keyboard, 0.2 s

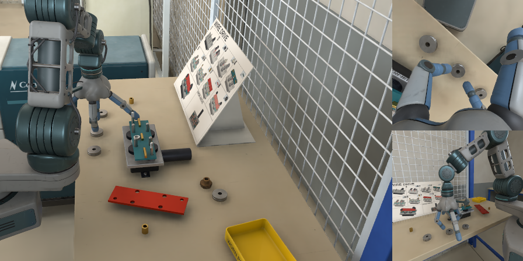R -270 725 1142, 0 100 0, -12 0 99, 43, tips 0 -31 157, 124 0 138, 0 31 157, -124 0 138. Base. Camera 773, 3 54 84, 100 -6 0

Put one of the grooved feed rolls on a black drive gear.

> f1 x1
